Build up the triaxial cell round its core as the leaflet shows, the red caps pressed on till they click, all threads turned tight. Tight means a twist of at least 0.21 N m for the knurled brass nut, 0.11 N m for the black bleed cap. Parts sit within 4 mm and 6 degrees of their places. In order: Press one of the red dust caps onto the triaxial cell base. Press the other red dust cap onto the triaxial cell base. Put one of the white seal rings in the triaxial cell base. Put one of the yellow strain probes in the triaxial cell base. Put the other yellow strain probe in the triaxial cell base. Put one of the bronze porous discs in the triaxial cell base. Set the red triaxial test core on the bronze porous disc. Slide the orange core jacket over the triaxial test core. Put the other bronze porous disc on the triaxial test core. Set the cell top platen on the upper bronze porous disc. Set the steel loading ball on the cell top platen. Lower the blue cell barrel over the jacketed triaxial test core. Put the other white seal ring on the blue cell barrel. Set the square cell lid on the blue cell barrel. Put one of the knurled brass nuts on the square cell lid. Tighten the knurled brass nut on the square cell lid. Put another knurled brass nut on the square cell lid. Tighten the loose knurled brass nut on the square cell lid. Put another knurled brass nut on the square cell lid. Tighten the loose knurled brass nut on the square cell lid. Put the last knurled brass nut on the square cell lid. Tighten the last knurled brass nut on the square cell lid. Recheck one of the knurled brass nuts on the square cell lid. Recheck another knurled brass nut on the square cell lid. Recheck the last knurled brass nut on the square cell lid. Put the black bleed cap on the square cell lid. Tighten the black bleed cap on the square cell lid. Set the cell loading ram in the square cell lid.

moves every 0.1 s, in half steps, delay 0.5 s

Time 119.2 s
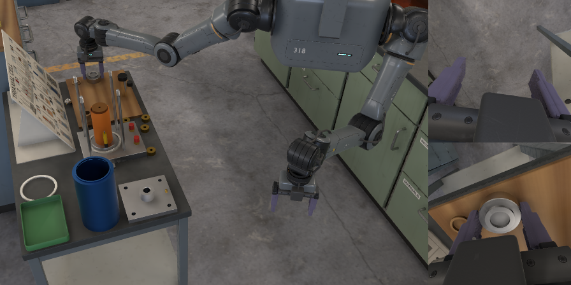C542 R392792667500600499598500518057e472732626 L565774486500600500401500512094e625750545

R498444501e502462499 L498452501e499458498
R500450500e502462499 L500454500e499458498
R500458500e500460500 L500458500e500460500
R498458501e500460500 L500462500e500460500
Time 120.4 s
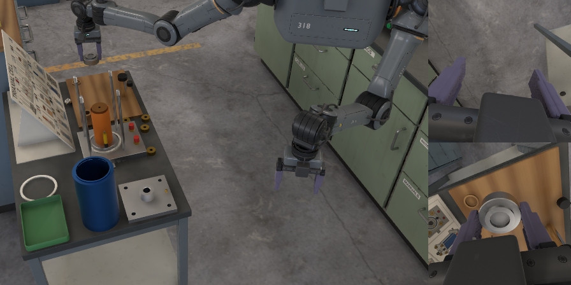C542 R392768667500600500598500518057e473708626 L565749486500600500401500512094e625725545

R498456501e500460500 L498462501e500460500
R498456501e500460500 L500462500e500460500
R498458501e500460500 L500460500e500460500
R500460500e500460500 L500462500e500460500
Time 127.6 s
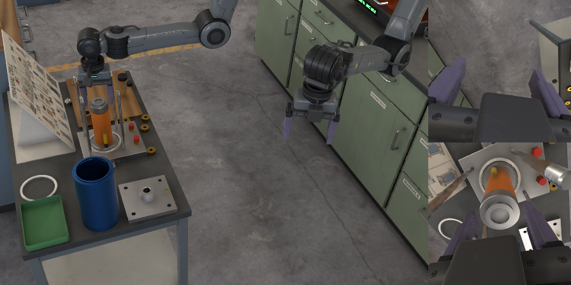C542 R417746571500600500598500517067e506690591 L565706486500600500401500512094e625681545

R463492586487550501497
R455500589486554504500
R449502585488554507500
R442502584491554508500
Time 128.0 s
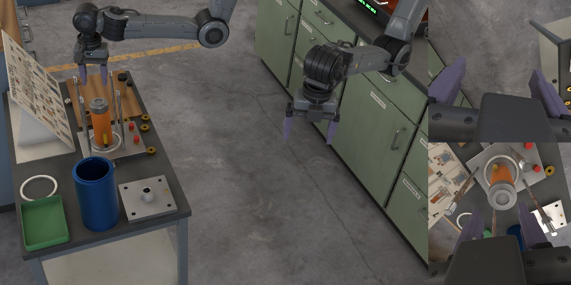C542 R416730575499600495600501498051e504690591 L565706485500600500401500512094e625681545

R437504581491554508500
R434504579491554508500
R432502579493552509500
R432502579496548511500e449468513
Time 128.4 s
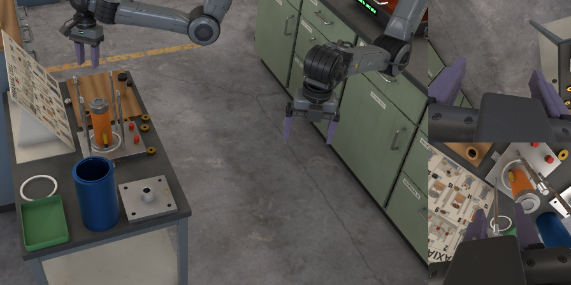C542 R407726593494599486592500461040e499688591 L565706486500600500401500512094e625681545

R436502573498542510500e451466519
R443502566498532510500e454466520
R455502552499522507500
R469504535500514504500
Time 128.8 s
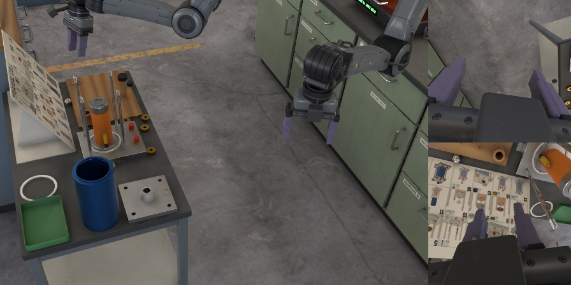C542 R392727613481596482564499424040e484680592 L565706486500600500401500512094e625681545

R483502520501508502500
hold
R498500501
hold
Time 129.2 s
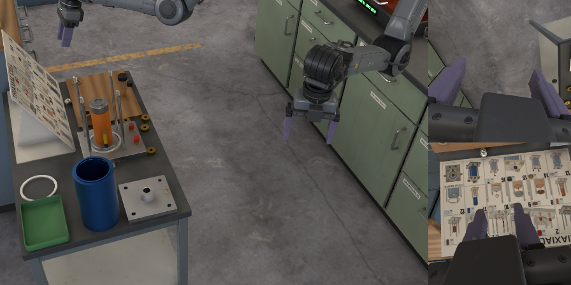C542 R379728628470594486540499408040e474673596 L565706486500600500401500512094e625681545

hold
R500502500 L500502500
R500510500e502512499 L500510500e500510500
R500520500e502522499 L500520500e500520500
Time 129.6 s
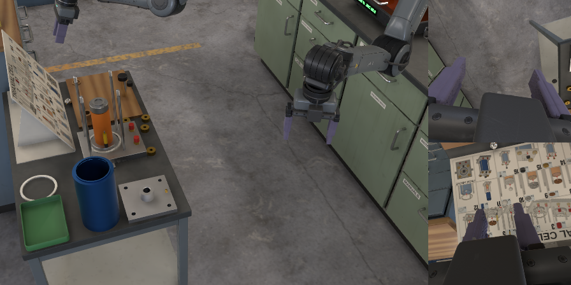C542 R375728632468594488535500406040e472671597 L565706486500600500401500512094e625681545

R501530502e502532499 L501528502e500530500
R500536500e502538499 L500536500e500538500
R500546500e501542497 L500546500e501542502
R500552500e499542498 L500552500e502544504
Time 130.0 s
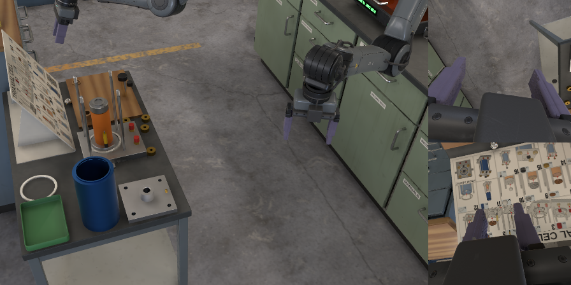C542 R375729632468594488536500407040e472672597 L565707485500600500401500512094e625682545

R500550500e499542498 L500550500e502544504
R500542500e502542499 L500544500e501542502
R500540500e502542499 L500540500e500540500
R500540500e502542499 L500540500e500540500
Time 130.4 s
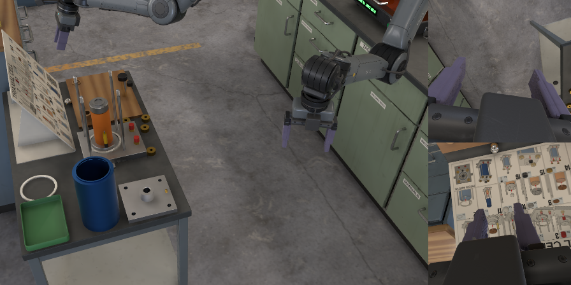C542 R375736632468594488536500407040e472677597 L565714486500600500401500512094e625688545

R500542500e499540498 L500542500e500542500
R500540500e499542498 L500540500e500542500
R500540500e502544499 L500540500e500542500
R500542500e502542499 L500540500e500542500
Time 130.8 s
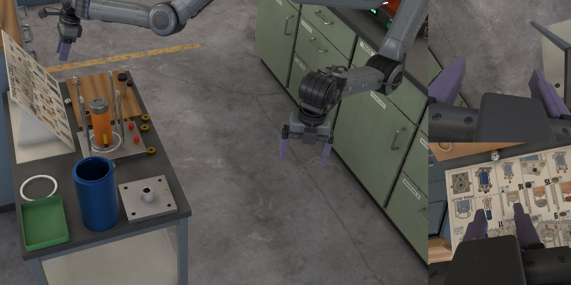C542 R375747632468594488536500407040e472687597 L565724486500600500401500512094e625697546

R500542500e500542500 L500542500e500540500
R500542500e500542500 L500542500e502540499
R500540500e499540498 L500540500e502540499
R500540500e499540498 L500540500e500540500
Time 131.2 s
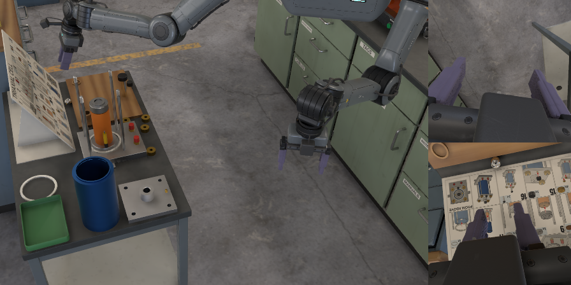C542 R375757632468594488536500407040e472698597 L565735486500600500401500512094e625709546

R498538501e502542499 L500538500e500540500
R500540500e502542499 L500540500e500542500
R500542500e501542497 L500542500e500542500
R500542500e501542497 L500542500e500542500
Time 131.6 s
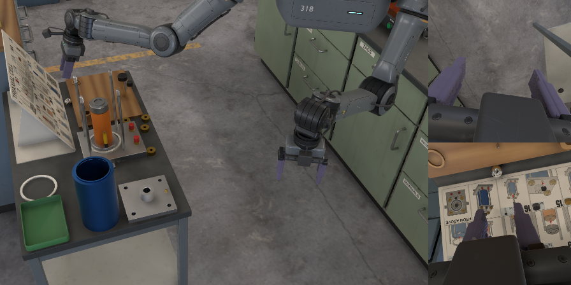C542 R375765632468594488536500407040e472705597 L565743486500600500401500512094e625716546

R500540500e502542499 L500540500e500542500
R500536500e502542499 L500536500e499540498
R500528500e502542499 L500528500e498538496
R500518500e502528499 L500518500e499526498
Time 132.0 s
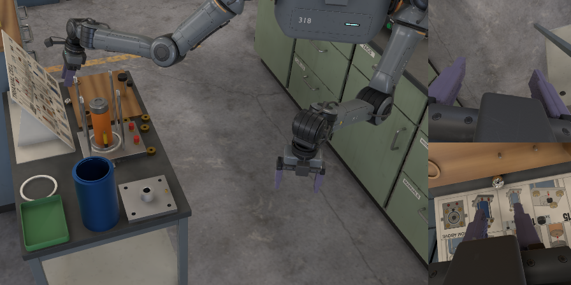C542 R375776632468594488536500407040e472717597 L565753486500600500401500512094e625727546

R500510500e500512500 Le500510500
hold
hold
R500500500 L500504500
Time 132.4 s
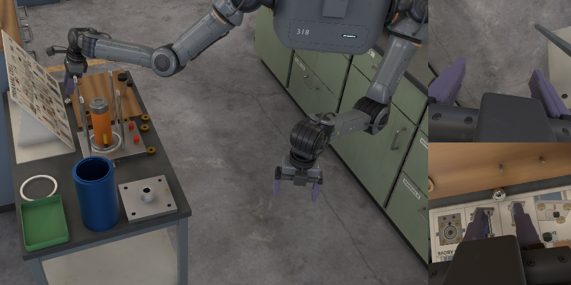C542 R375783632468594488536500407040e472724597 L565760486500600500401500512094e625734546

hold
R500502500
R496514500
R492530497501502502500 L500500500
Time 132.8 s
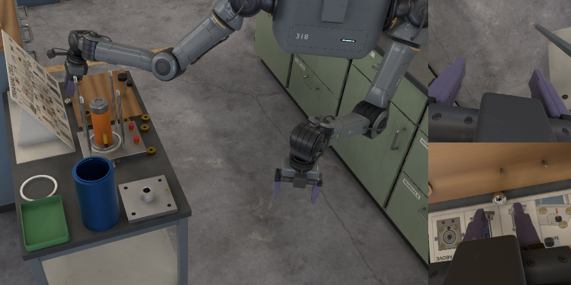C542 R375784632468594488536500407040e472727597 L565762486500600500401500512094e625737545

R489536496
R491534495500500500476
R490528498
R491526499
